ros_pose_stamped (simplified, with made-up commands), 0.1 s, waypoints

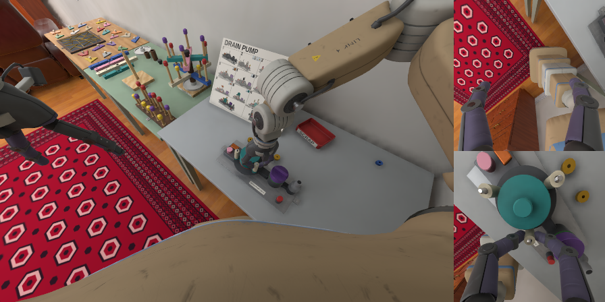R 292 -166 93, 1 1 -100, -1 -100 -1, 11, tips 0 -13 145, 0 14 146. L 269 239 310, 0 0 -100, 0 -100 0, 126, tips 0 75 146, 0 -74 147. Base. Camera 68 -40 567, 53 -6 -84, -15 -99 -2
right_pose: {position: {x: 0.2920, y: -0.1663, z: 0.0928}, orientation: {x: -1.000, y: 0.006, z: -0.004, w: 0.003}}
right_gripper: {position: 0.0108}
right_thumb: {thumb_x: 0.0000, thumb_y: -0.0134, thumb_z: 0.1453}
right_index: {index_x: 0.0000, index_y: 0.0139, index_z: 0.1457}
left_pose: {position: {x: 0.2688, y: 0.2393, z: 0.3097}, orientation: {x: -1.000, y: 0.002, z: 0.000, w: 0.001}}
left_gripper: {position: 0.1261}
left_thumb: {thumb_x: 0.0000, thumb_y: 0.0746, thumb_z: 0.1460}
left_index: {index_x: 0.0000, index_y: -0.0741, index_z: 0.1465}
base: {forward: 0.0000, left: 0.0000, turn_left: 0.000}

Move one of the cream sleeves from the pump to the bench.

right_pose: {position: {x: 0.2919, y: -0.1661, z: 0.1109}, orientation: {x: -1.000, y: -0.002, z: -0.004, w: 0.000}}
right_gripper: {position: 0.0000}
right_thumb: {thumb_x: 0.0000, thumb_y: -0.0015, thumb_z: 0.1405}
right_index: {index_x: 0.0000, index_y: -0.0026, index_z: 0.1386}
left_pose: {position: {x: 0.2687, y: 0.2396, z: 0.3096}, orientation: {x: -1.000, y: 0.001, z: 0.000, w: 0.000}}
